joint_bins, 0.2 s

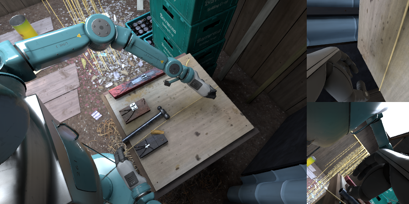R joints 25 56 -69 123 -36 22 56, 256 -27 67, 12 73 -68, -9 69 72, 25, tips 15 27 124, 21 67 125, 4 67 125. L joints 92 14 -122 59 -29 -2 72, 711 42 66, 74 3 -67, -7 100 -3, 12, tips 17 -28 106, 18 -66 108, 6 -44 74. Torso joints 246. Camera 309 -205 785, 20 39 -90, 86 -50 -3

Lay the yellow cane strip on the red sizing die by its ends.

126 126 129 124 129 130 126 68 128 128 128 128 128 128 128 128 128 124 128 132 124 126 130 126 32 128 128 128 128 128 128 128 128 128 128
